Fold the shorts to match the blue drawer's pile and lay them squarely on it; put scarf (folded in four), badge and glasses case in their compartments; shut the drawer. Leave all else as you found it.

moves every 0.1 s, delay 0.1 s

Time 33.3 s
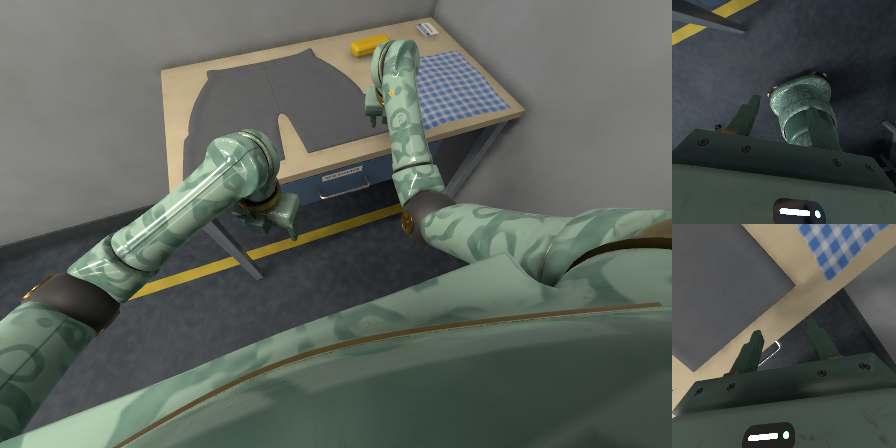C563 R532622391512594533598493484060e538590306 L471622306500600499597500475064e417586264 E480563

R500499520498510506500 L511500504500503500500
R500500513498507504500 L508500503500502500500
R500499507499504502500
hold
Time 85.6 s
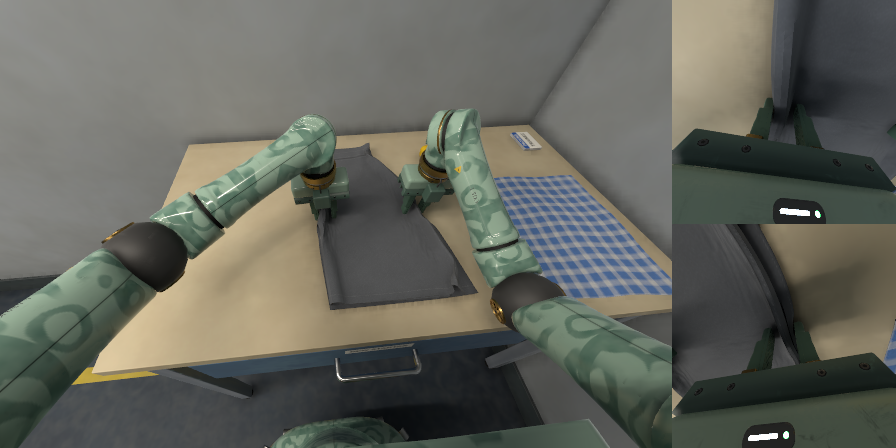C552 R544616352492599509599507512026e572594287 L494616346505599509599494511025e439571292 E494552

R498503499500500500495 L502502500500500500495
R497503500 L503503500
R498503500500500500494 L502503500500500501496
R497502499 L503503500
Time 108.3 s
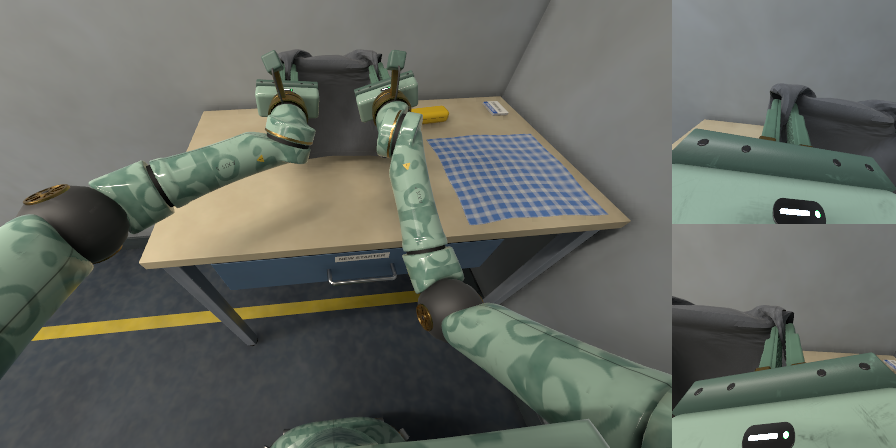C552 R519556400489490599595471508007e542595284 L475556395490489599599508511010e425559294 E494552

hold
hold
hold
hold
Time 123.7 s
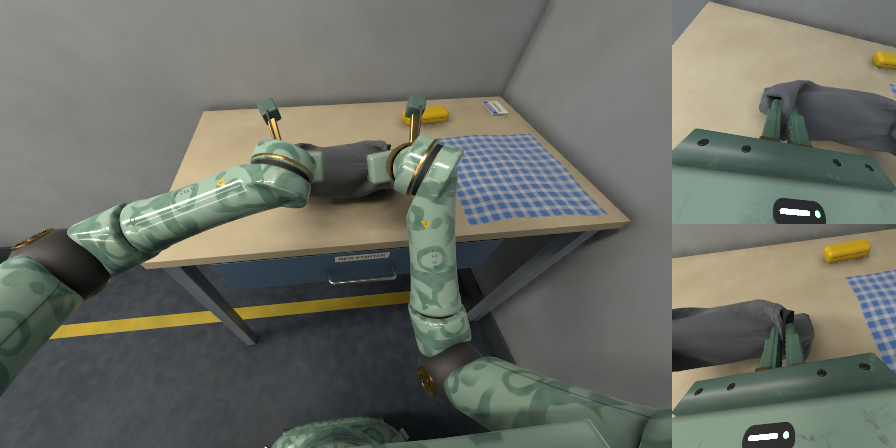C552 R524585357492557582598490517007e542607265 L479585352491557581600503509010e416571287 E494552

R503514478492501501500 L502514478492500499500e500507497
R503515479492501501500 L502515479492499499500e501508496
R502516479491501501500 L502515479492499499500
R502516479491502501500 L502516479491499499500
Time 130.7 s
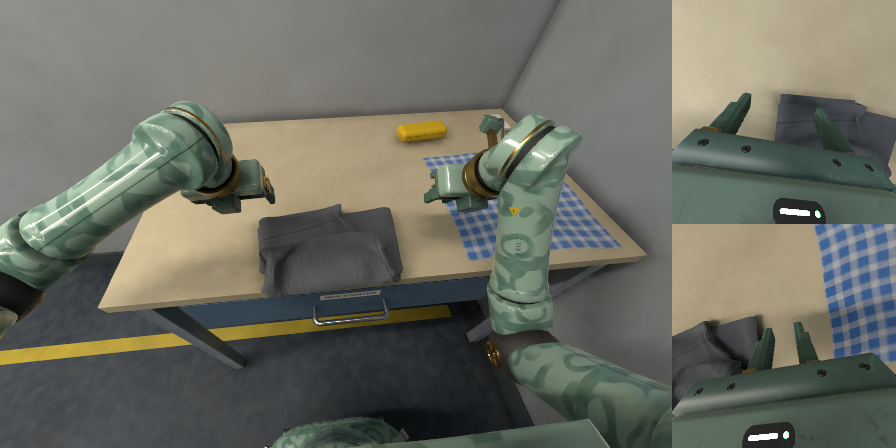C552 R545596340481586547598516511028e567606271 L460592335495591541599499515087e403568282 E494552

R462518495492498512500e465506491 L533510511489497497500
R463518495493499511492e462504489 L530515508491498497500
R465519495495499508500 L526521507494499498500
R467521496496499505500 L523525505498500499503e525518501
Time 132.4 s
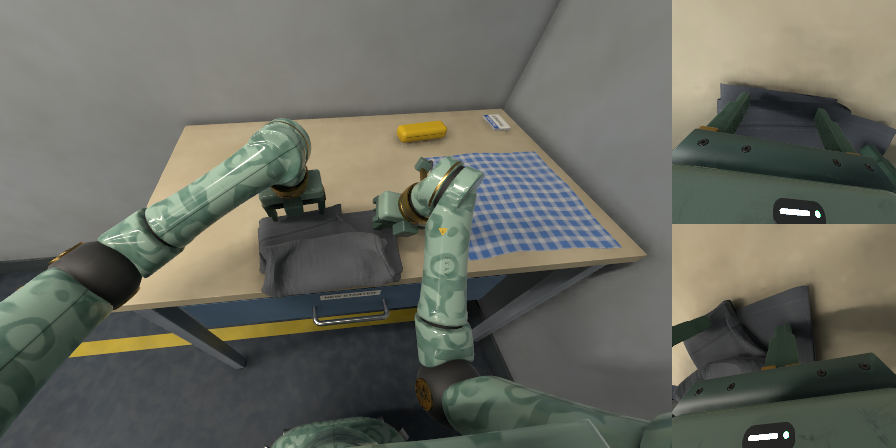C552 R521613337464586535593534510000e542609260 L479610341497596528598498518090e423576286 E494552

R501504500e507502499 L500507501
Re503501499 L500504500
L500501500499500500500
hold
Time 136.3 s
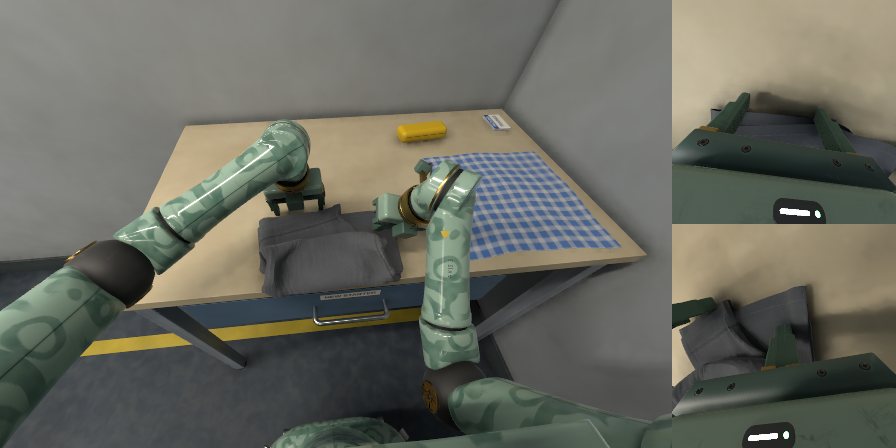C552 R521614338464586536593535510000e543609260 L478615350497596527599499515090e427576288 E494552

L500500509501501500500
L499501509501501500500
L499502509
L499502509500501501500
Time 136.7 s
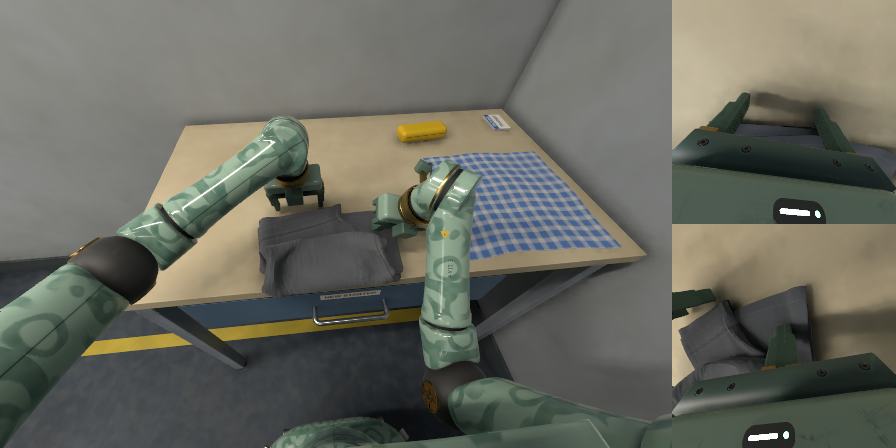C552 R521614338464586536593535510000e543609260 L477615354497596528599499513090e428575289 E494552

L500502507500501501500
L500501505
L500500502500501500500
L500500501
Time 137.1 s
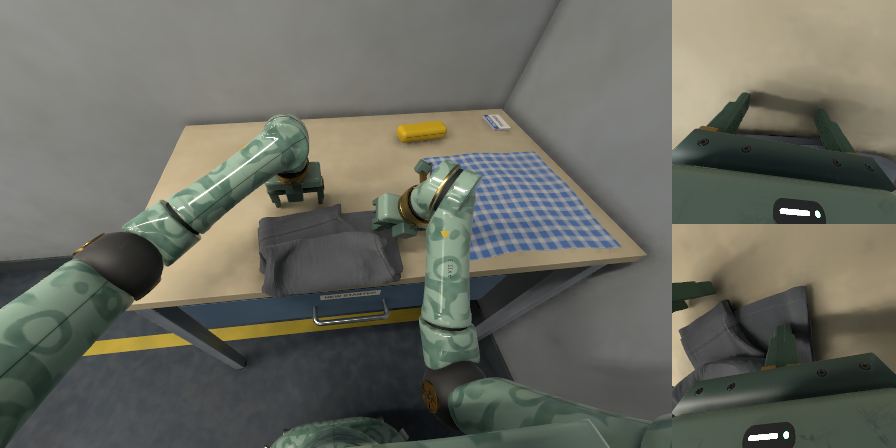C552 R521614338464586536593535510000e543609260 L477616356497596528599500512090e430574289 E494552

hold
hold
L500495499499500500500
L500491497498500500500
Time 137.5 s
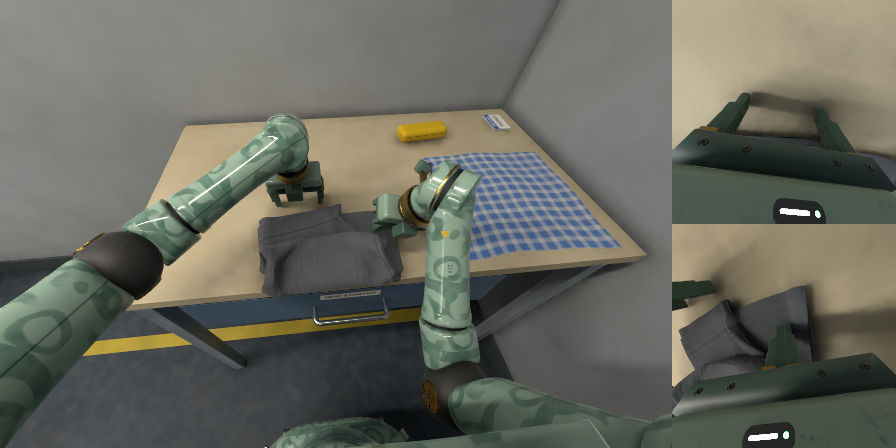C552 R521614338464586536593535510000e543609260 L477615356497596527599500511090e430574290 E494552

L501486495496500499500
L501485493495500499500
L502485491496500499500
L502489488497500500500
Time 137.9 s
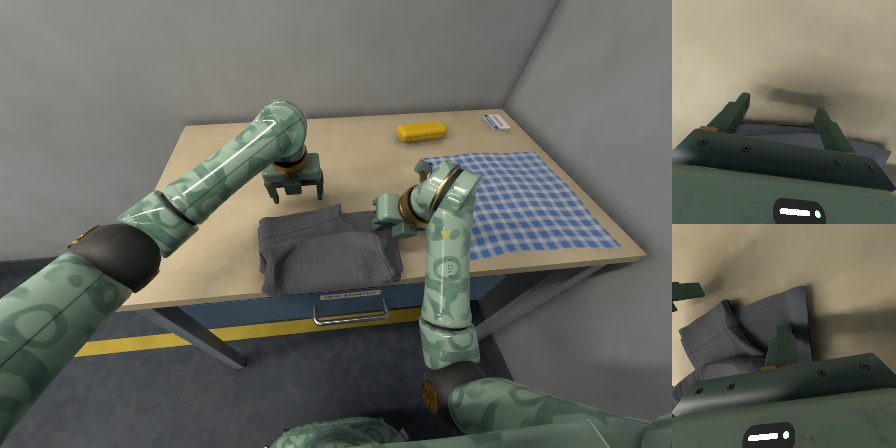C552 R521614338464586536593535510000e543609260 L478609354498598522599500511090e429571291 E494552

L501493485
L501496483
L502498481
L503500481
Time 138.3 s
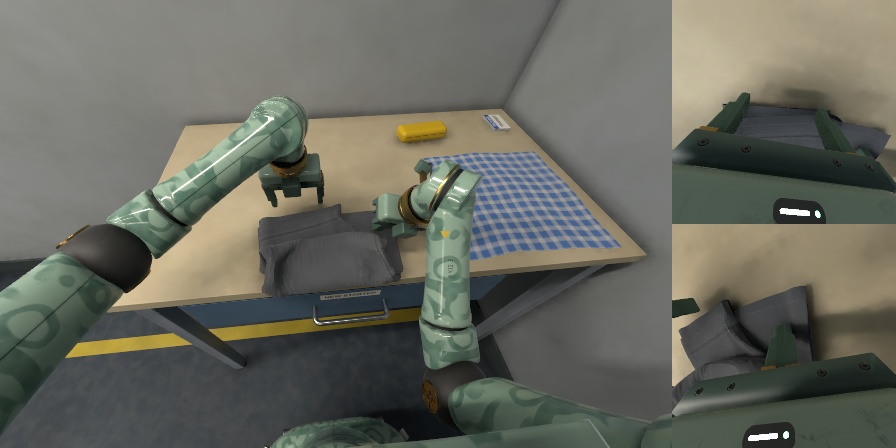C552 R521614338464586536593535510000e543609260 L478607346498598521599500511090e426571290 E494552

L502503482
L501506485
L501510488
L501513490
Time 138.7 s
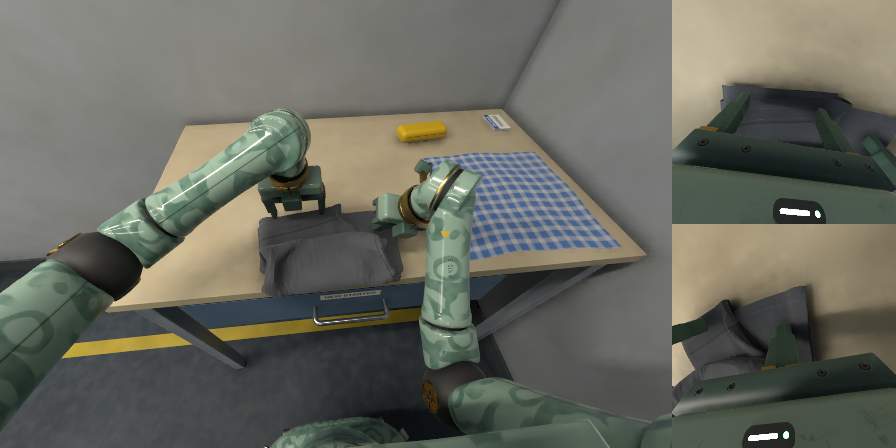C552 R521614338464586536593535510000e543609260 L479609340498598521599500511090e423574288 E494552

L501513493
L501511496
hold
L500502500
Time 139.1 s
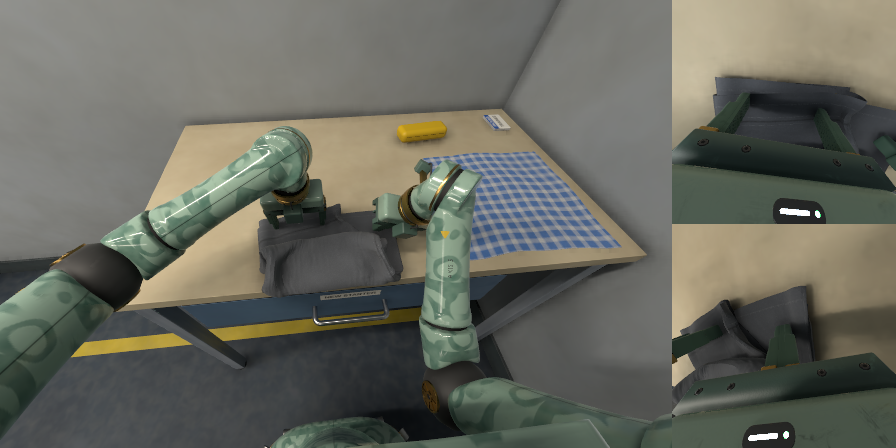C552 R521614338464586536593535510000e543609260 L479614337498598520599500511090e422577286 E494552

hold
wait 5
L501502500
hold
hold
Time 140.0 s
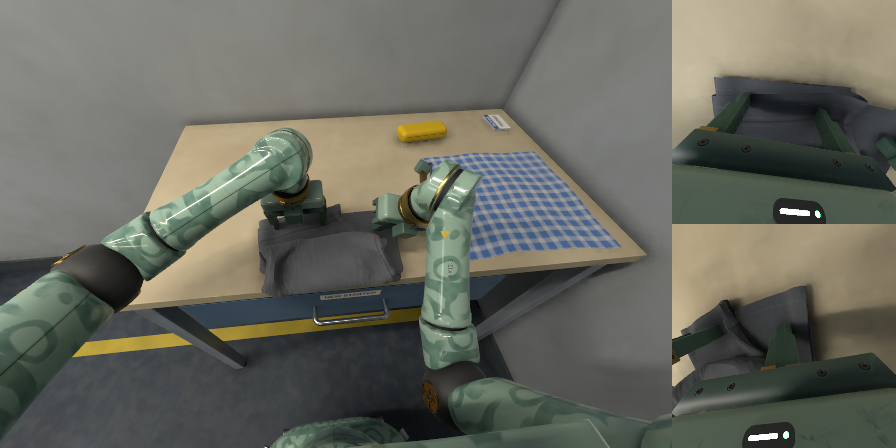C552 R521614338464586536593535510000e543609260 L479614338498598520599500511090e423577286 E494552

L500502500
hold
hold
L500502500
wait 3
L500503500
hold
L500502499
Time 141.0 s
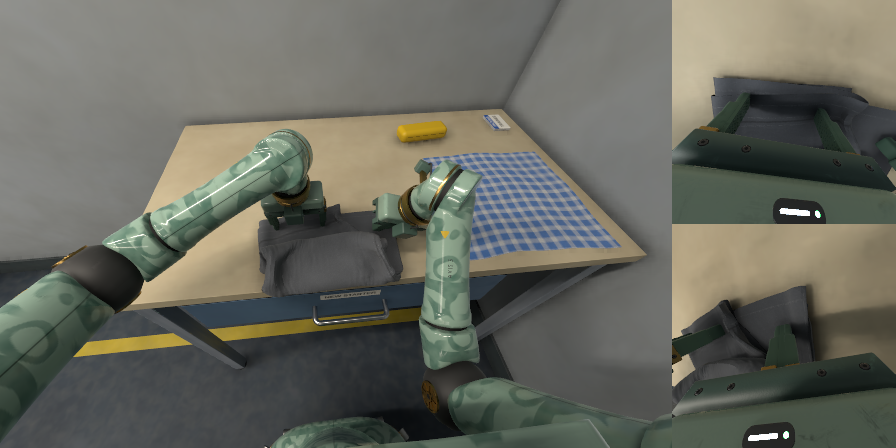C552 R521614338464586536593535510000e543609260 L479614338498598521599500511090e423577286 E494552

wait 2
L500502500
L500502501
L500502503
L500502504
L499502505
L499502507
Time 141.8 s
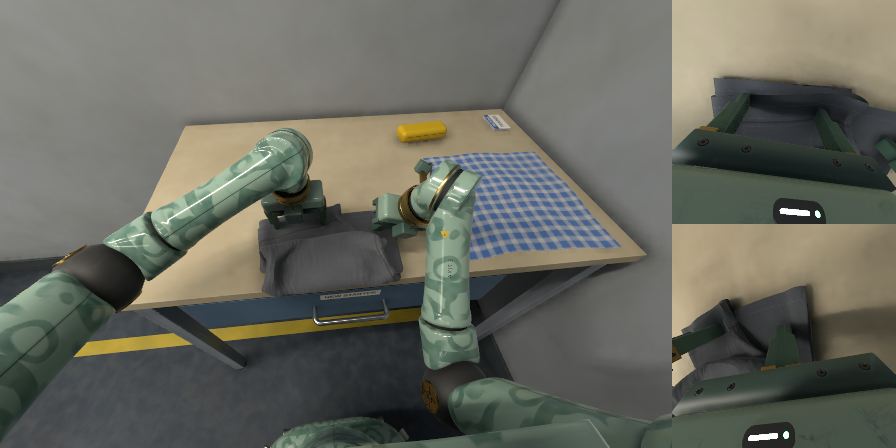C552 R521614338464586536593535510000e543609260 L479614339498598520599500511090e423577287 E494552

L499502508
L499502509
L498502509
L498502509
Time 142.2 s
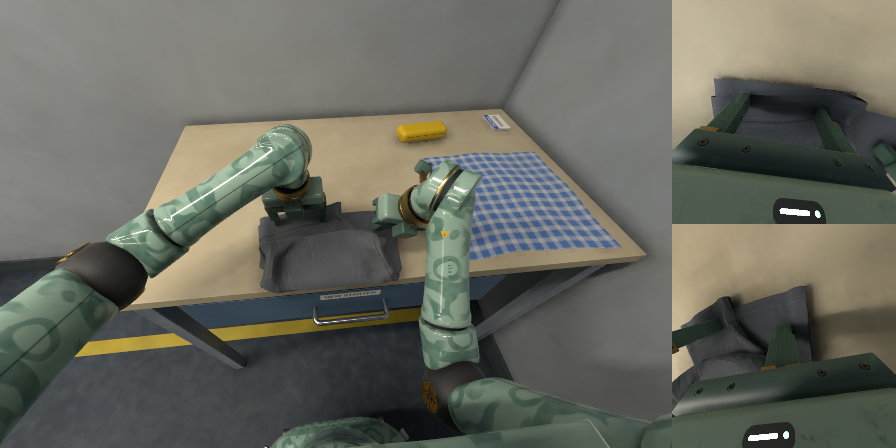C552 R521614338464586536593535510000e543609260 L479614341498598520599500511090e424576287 E494552

L499502508
L499502507
L499502505
L499502504
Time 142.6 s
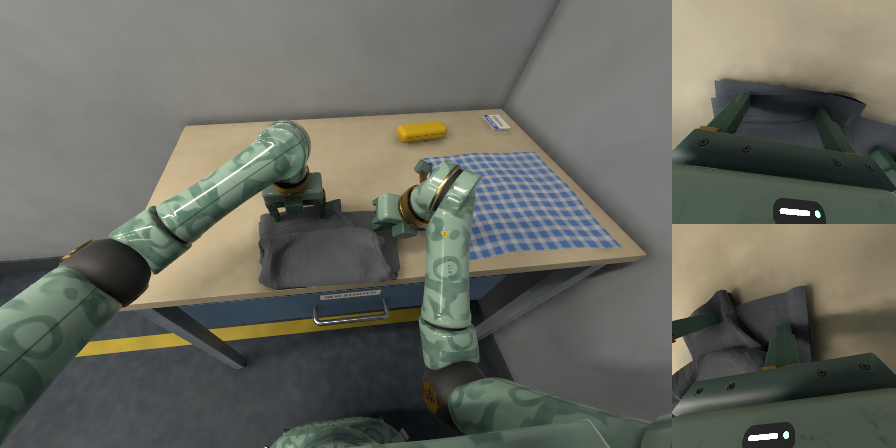C552 R521614338464586536593535510000e543609260 L479614344498598520599500511090e425575288 E494552

L499502504
hold
hold
hold
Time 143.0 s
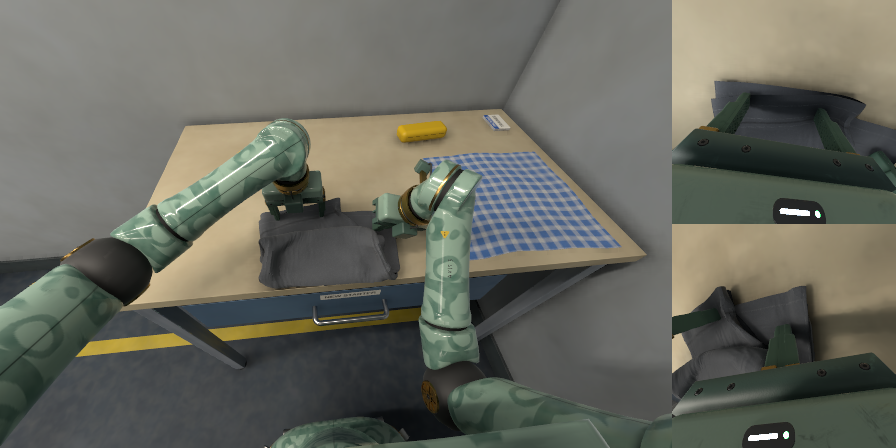C552 R521614338464586536593535510000e543609260 L479614345498598520599500511090e426575288 E494552

L500502500
R501503499 L500502499
L500502497
R500504500 L500503495
R500503500499500499500 L500503493
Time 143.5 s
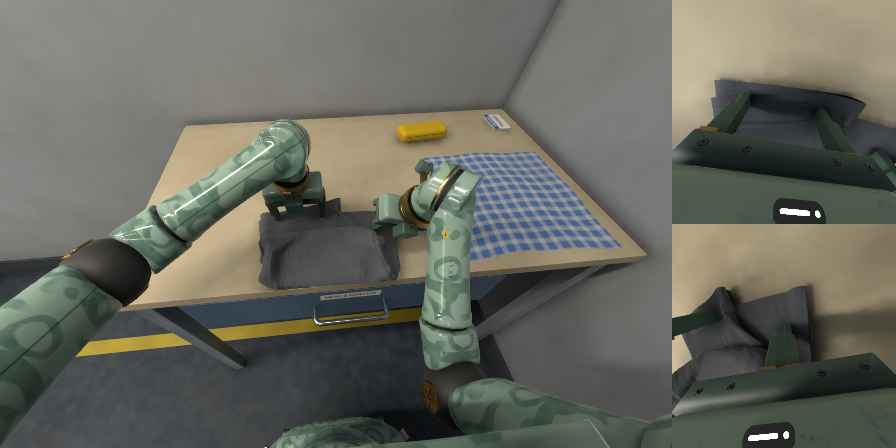C552 R521614338464586536593535511000e543609260 L479614344498598521599500511090e425576288 E494552

L501503491
L501504491
R501503499 L501504490
L501504490
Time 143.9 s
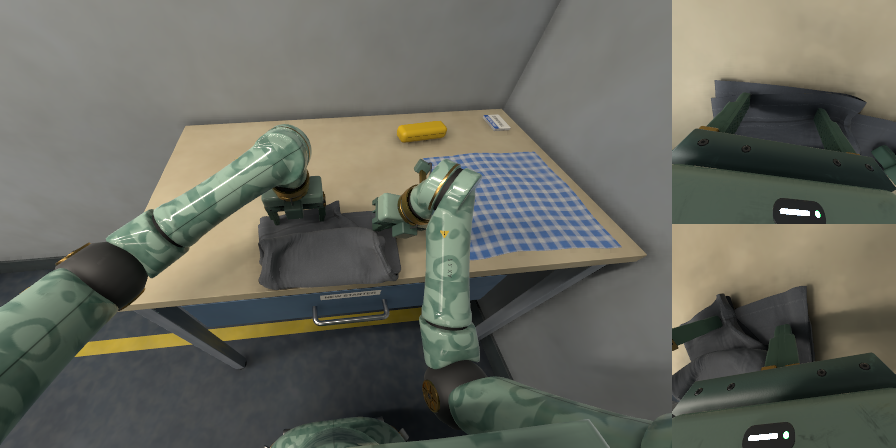C552 R521614338464586536593534510000e544609260 L479614341498598521599500511090e424576287 E494552

R501503498 L501504490
R501503496 L501504491
R501503494 L502504491
R500504493 L502504491
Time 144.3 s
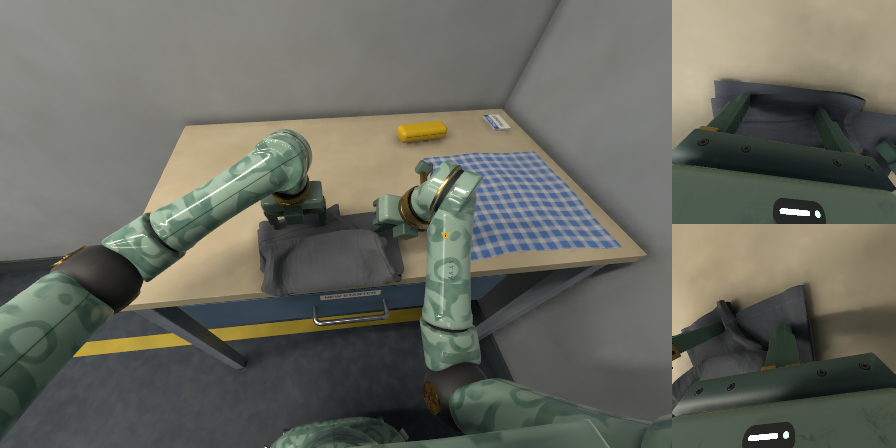C552 R522614336465586536593534510000e544610259 L479614337498598521599500512090e422577286 E494552

R500504493 L501504491
R500504494 L501505492
R500505494 L501504493
R500505494 L501504493
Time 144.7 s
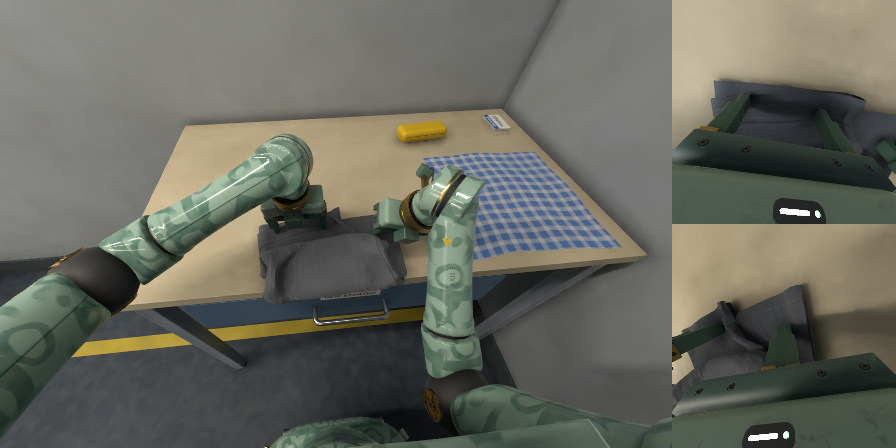C552 R522614334465586536593534511000e544610257 L480614335498598521599500511090e421577286 E494552

R501505495 L501504494
R501505496 L500504495
hold
hold
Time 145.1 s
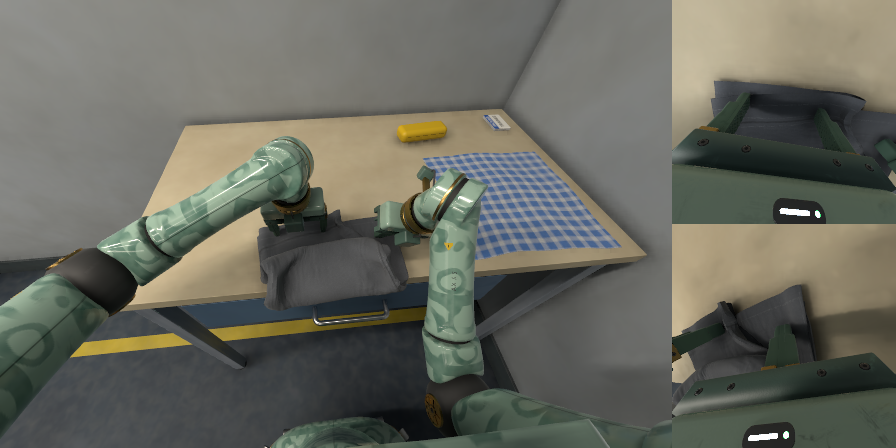C552 R522614333464586536593534511000e544611256 L480614334498598521599500511090e421577285 E494552

hold
hold
hold
hold
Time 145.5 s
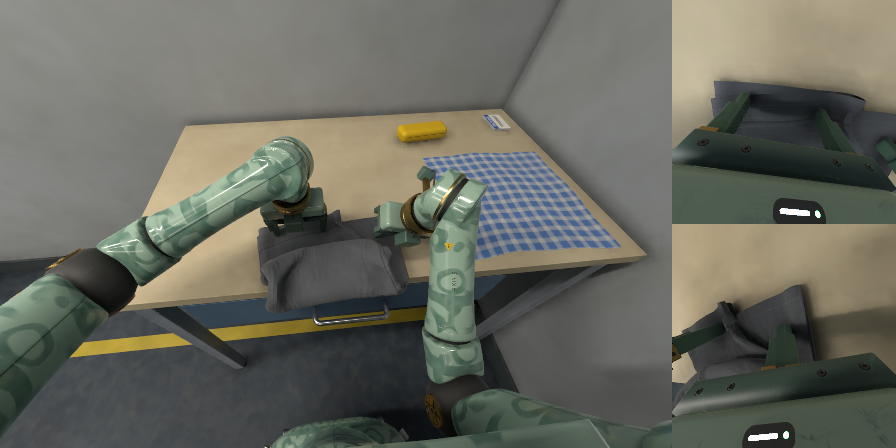C552 R522614333464586536593534511000e544611256 L480614334498598521599500511090e421577285 E494552

hold
hold
hold
hold
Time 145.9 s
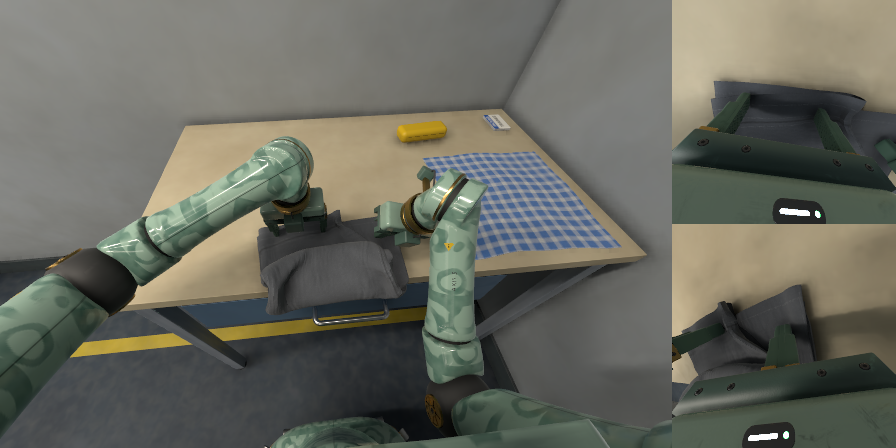C552 R522614333464586536593534511000e544611256 L480614334498598521599500511090e421577285 E494552

hold
hold
hold
hold
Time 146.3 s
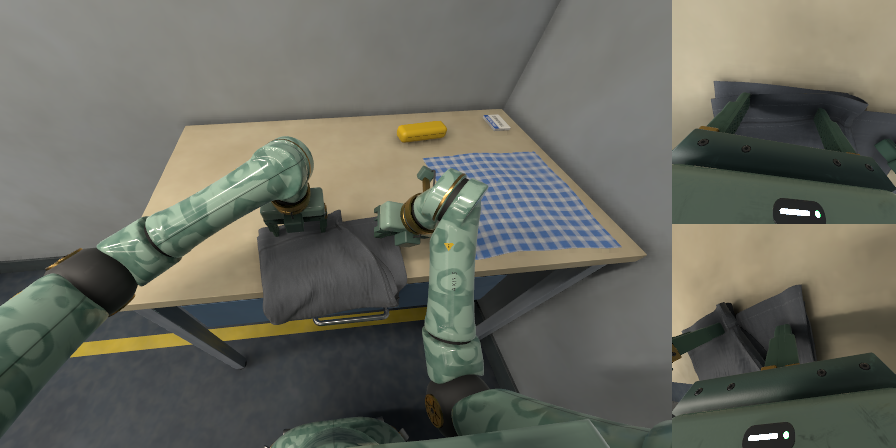C552 R522614333464586536593534511000e544611256 L480614334498598521599500511090e421577285 E494552

hold
hold
hold
hold
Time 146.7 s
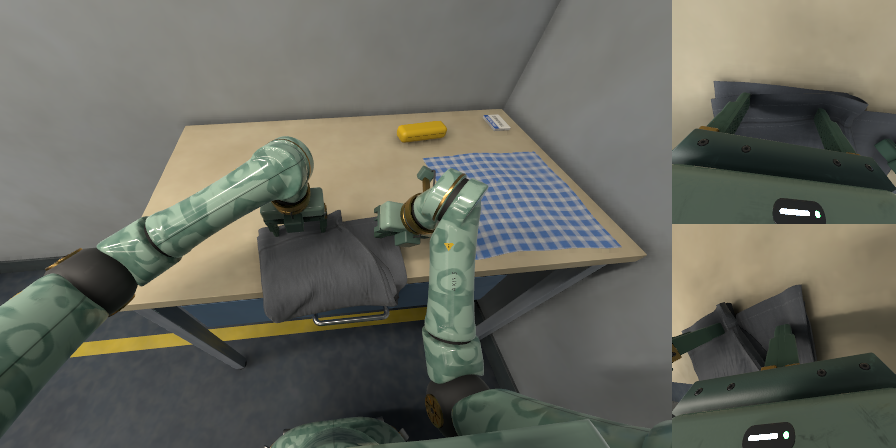C552 R522614333464586536593534511000e544611256 L480614334498598521599500511090e421577285 E494552

hold
hold
hold
hold
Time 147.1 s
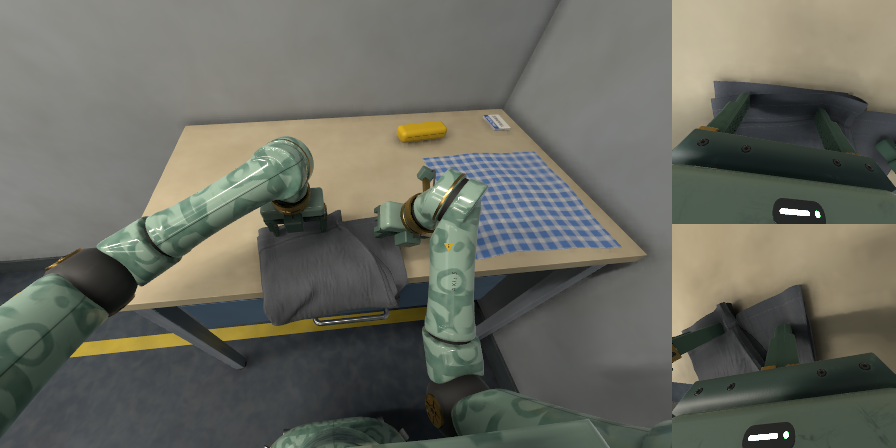C552 R522614333464586536593534511000e544611256 L480614334498598521599500511090e421577285 E494552

hold
hold
hold
hold
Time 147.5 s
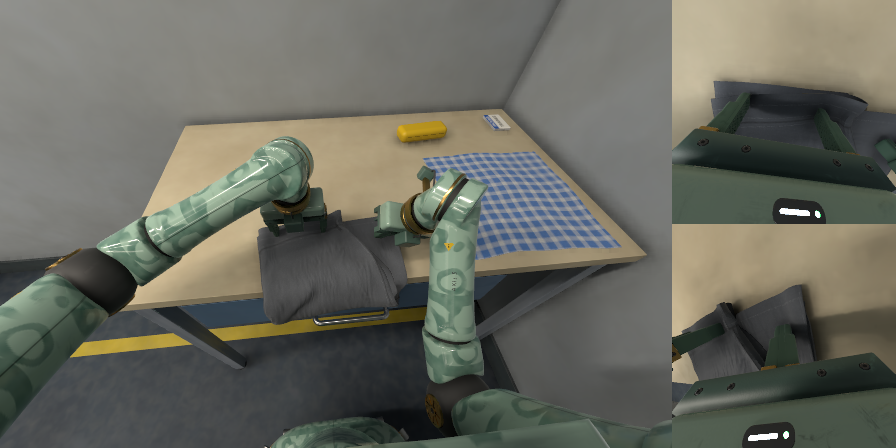C552 R522614333464586536593534511000e544611256 L480614334498598521599500511090e421577285 E494552

hold
hold
hold
hold
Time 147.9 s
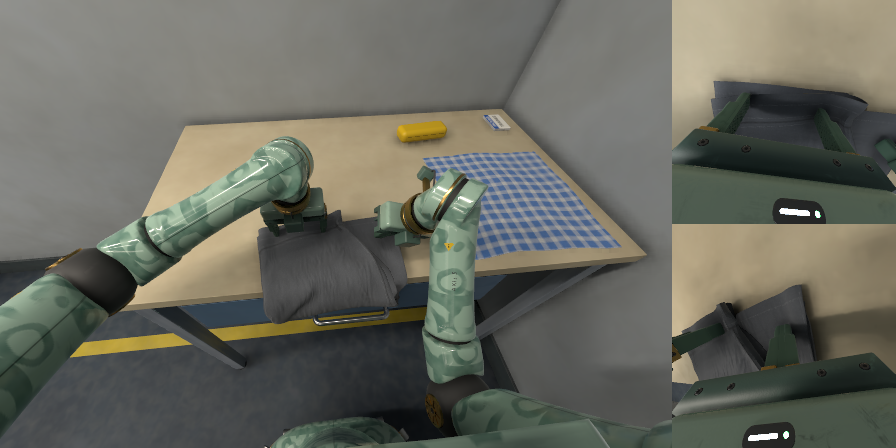C552 R522614333464586536593534511000e544611256 L480614334498598521599500511090e421577285 E494552

hold
hold
hold
hold
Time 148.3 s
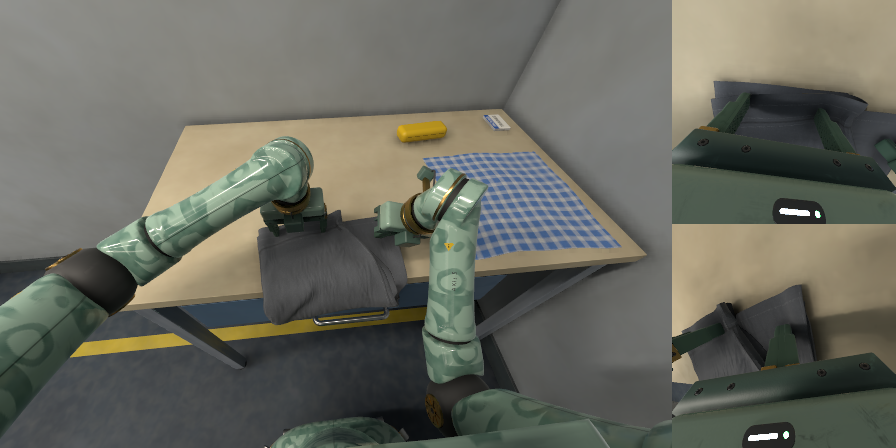C552 R522614333464586536593534511000e544611256 L480614334498598521599500511090e421577285 E494552

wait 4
R500504499 L500504499
R500504500 L500504500
R500504502 L500503502
R500503504 L499503504
R500503506 L499502507
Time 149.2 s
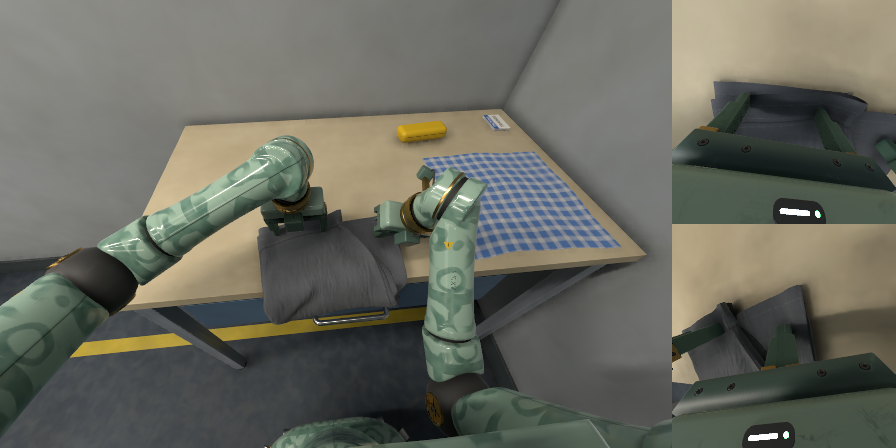C551 R522614334464586536593534511000e544611257 L480614334498598520599500511090e421577286 E494552

R500502508 L499502510
R500502509 L499502511
R500501509 L498501511
R500501509 L498501511
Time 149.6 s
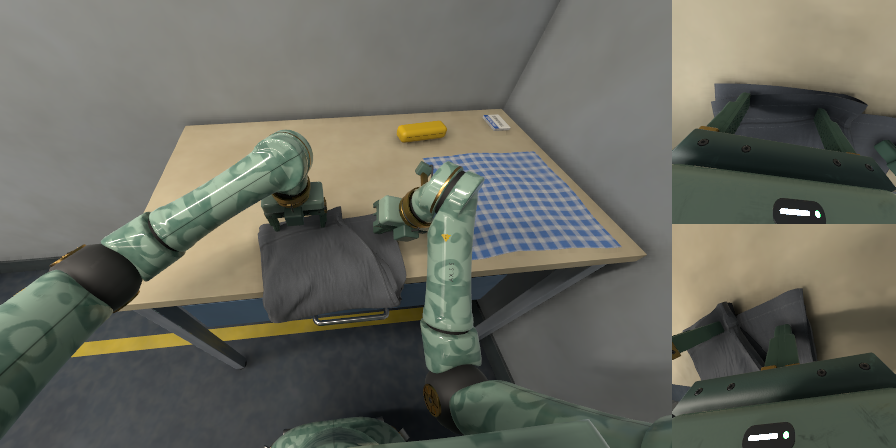C552 R521614337465587535593534510000e544610260 L479614338498598520599500511090e423576287 E494552

R500500509 L499500511
R500500509 L499500511
R500500509 L499500510
R500499508 L499500509
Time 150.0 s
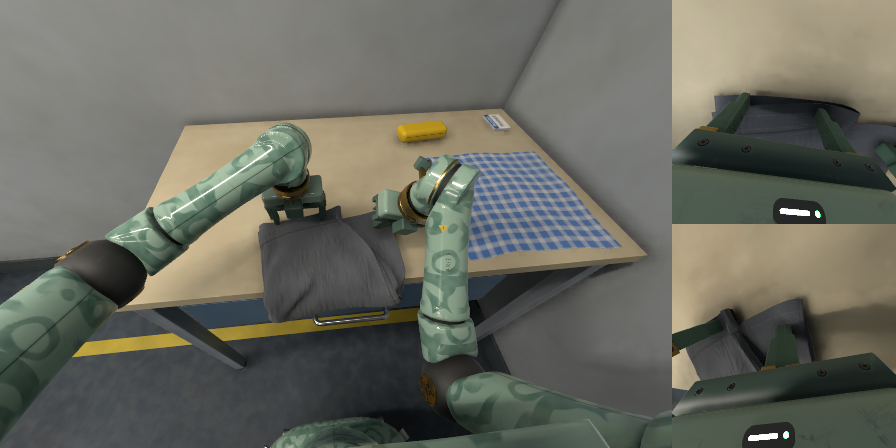C552 R521614340465587535594534510000e543608262 L479614342498598520599500511090e424575287 E494552

R499500507 L499500508
R499500506 L499501507
R500499504 L499502506
R500500503 L500502504
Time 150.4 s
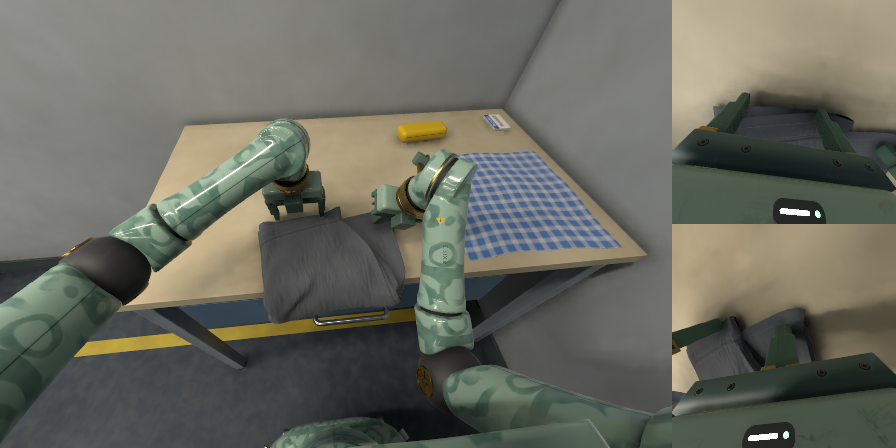C552 R521613343465587535593534510000e542607264 L478615346498598520599500511090e426575288 E494552

hold
L500500500
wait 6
R500497499 L500495498
R500494497 L500489497
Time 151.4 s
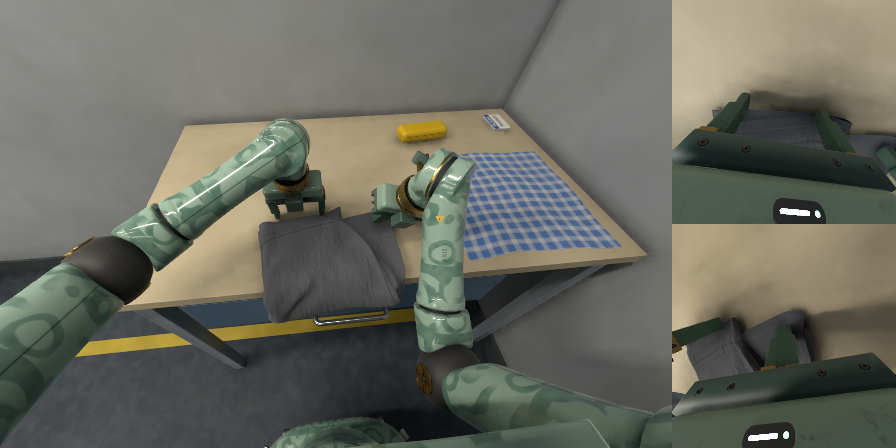C552 R521613343465587535594534510000e542607264 L478615346498598520599500511090e426575288 E494552

R501492495 L500484494
R501493492500500501500 L501483491
R501494491 L502486487499501500500
R500496490 L502490484
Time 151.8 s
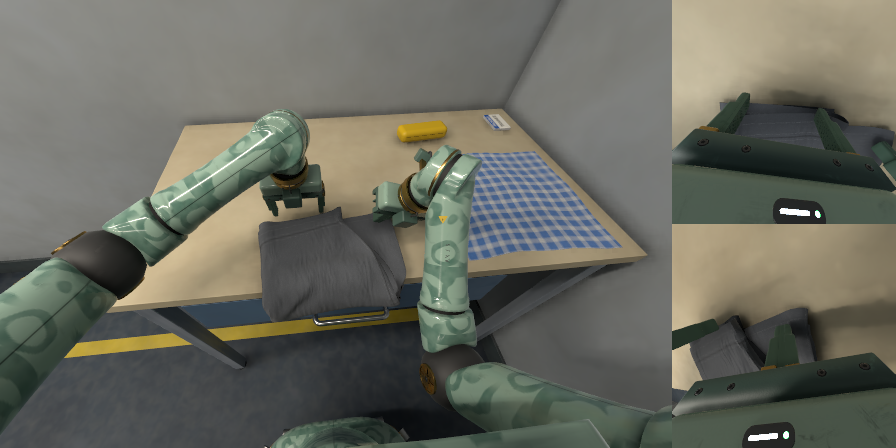C552 R521611341464586535593535510000e544608264 L479609343498598520599500511090e424572289 E494552

R500499491 L502496482
R500502491 L502501481
R501503492 L502507483
R500505492 L501511487
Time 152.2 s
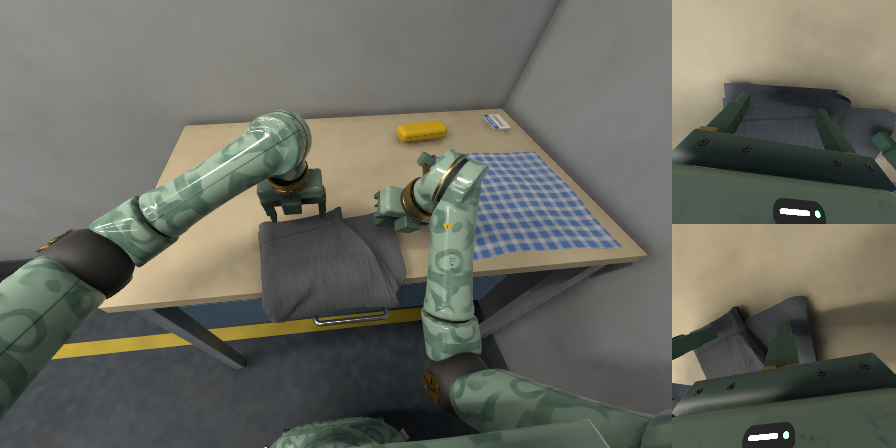C552 R522610337464586535593535510000e544609261 L479608336498598520599500510090e420572288 E494552

R500507494 L501513492
R500506497 L500513496
R500505499e499501495 L500510499
R499505500e500501497 L500506500
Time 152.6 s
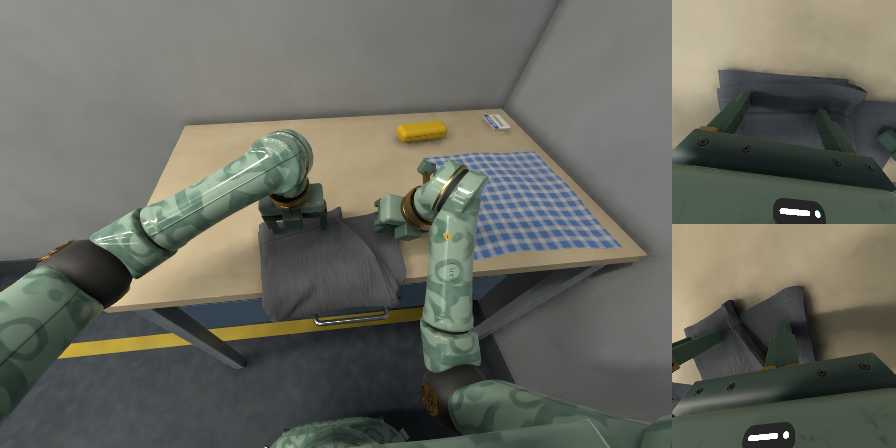C552 R522613335464586535593535510000e543610258 L480613333498598519599500510090e420576286 E494552

R500504500 L501504500
R500503499 L500504500
hold
hold
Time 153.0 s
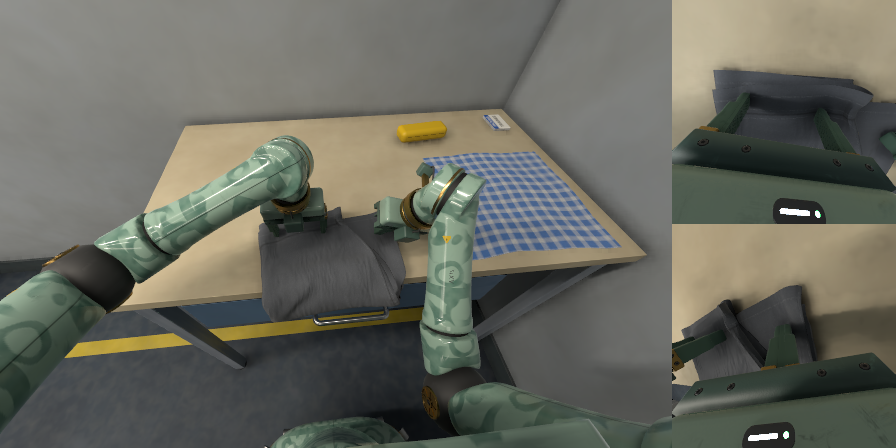C552 R522614335464586536593535510000e543610258 L480615333498598519599500510090e420576286 E494552

R499503501 L500502501
R499503502 L500502503
R499503504 L499502506
R499503507 L499502508
R499503509 L498502510
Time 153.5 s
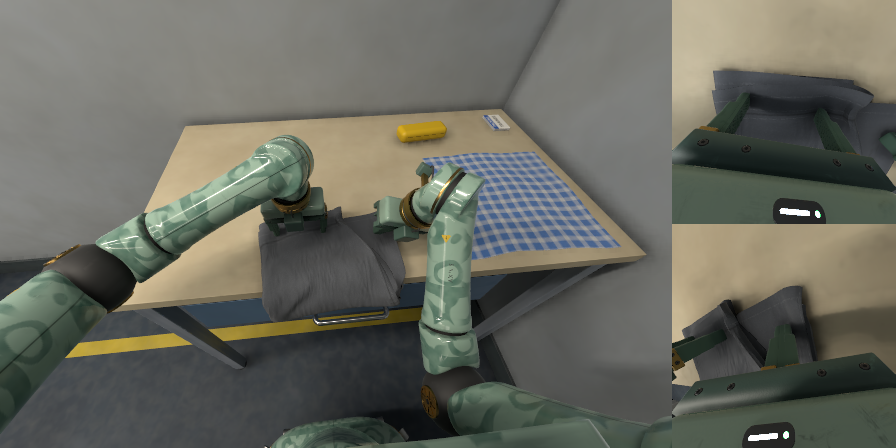C551 R521614336464586535593535510000e542609259 L480615335498598519599500510090e421576287 E494552

R499503509 L498502510
R499503509 L498502511e505503499
R500503509 L498502511
R500503510 L499502511
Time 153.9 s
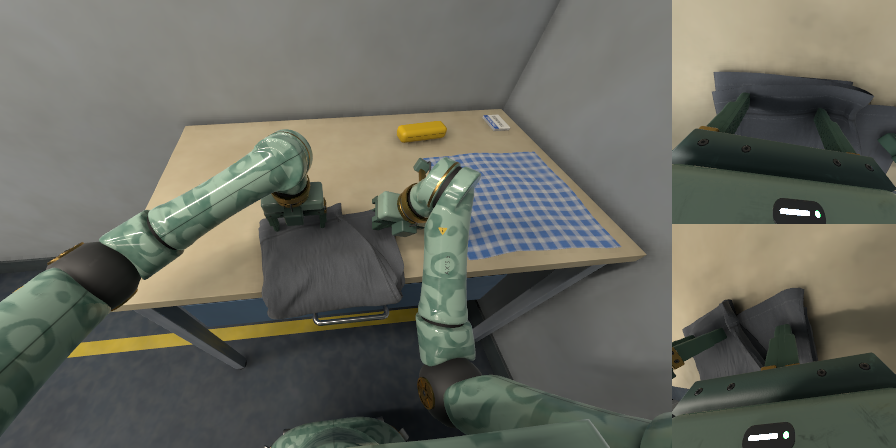C552 R521614340464586535593535510000e541608262 L479615338498598519599500510090e423576287 E494552

R499503510 L498502511
R499503509 L498502511
R499503509 L498501511
R499503509 L499501511
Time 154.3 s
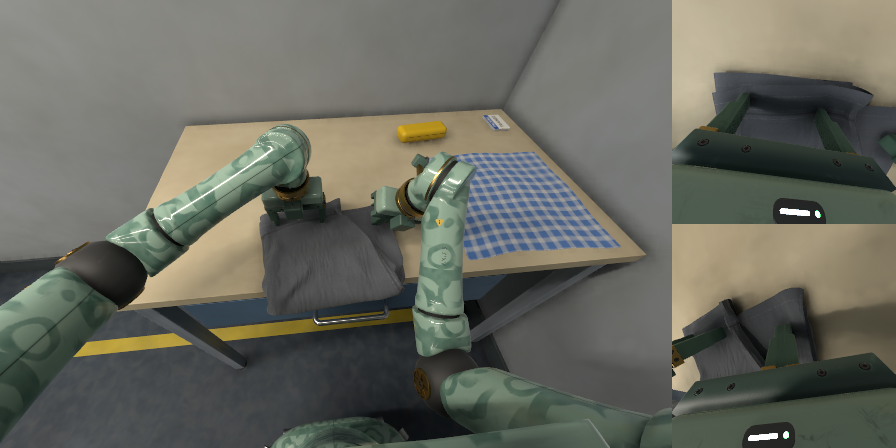C552 R521614343464586535593535510000e540607264 L479615342498598519599500510090e425576288 E494552

R500503508 L499502509
R500503506 L499502507
R500503505 L499502505
L499502504
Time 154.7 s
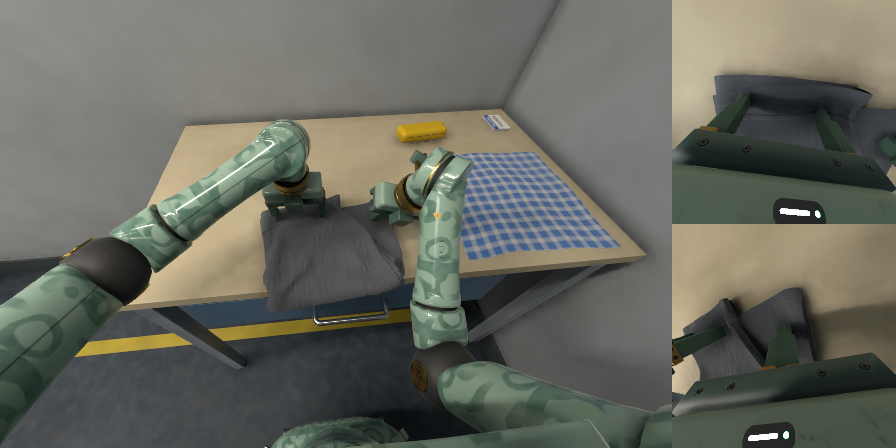C552 R520614345464586535593535510000e539606266 L479615345498598519599500510090e426575288 E494552

hold
hold
hold
R498503501 L497502501
R496503500e499501498 L495502501
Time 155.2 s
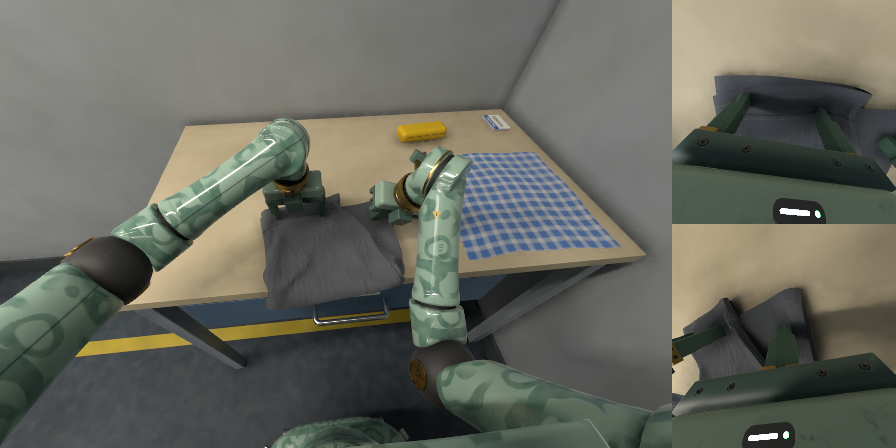C552 R520614346464586535593535510000e539606266 L478615345498598519599500510090e426575288 E494552

R492503500e500502498 L491502501
R489503499e500501497 L488502501500501500500
R488503499e499501497 L487501501
R488503498e499501497 L487501501501501501497
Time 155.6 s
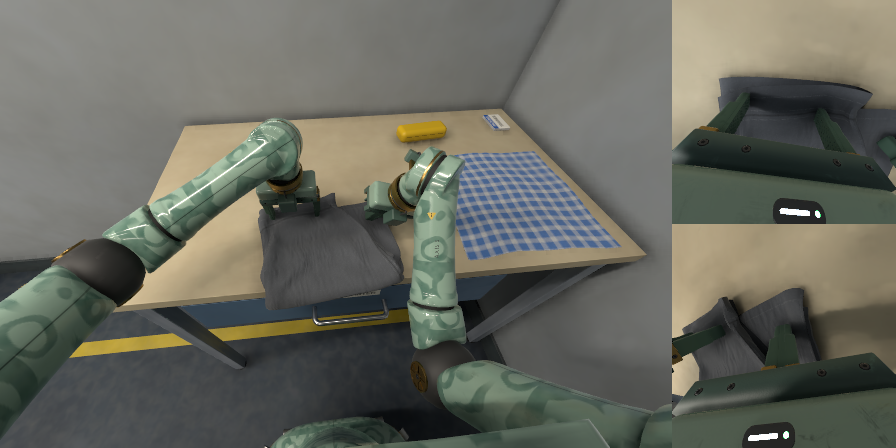C552 R517614345464586536593534510000e539606265 L475615346499598519600499509091e423575287 E494552

R488503498e499501498 L487502501500501501509
R487503498e499501498 L487501501500501500500
R487503498e500501498 L487501501500501500500
R487503498e499501498 L487501500500501501500
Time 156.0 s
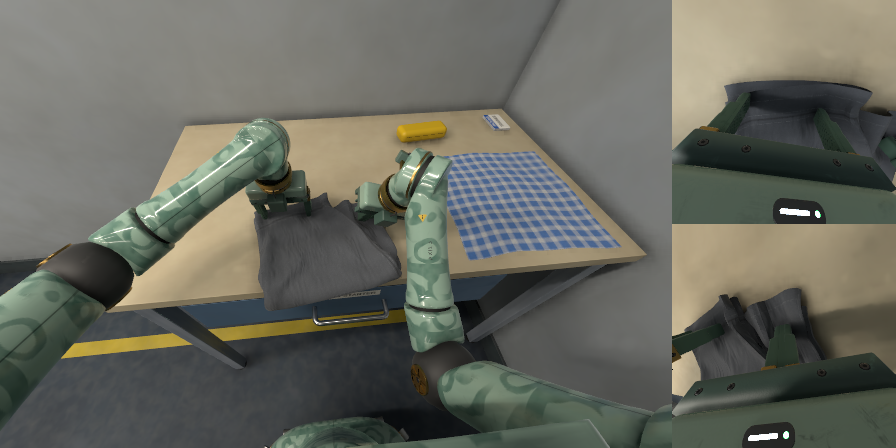C552 R512614345464586536593534510000e540606265 L470615346499598520600499508090e419576286 E494552

R488503498e496500497 L487501500500501501500
R487503498e494500497 L487501501500501501500
R489503498e497500497 L490501501
R493504498e501501498 L493501501500501500500
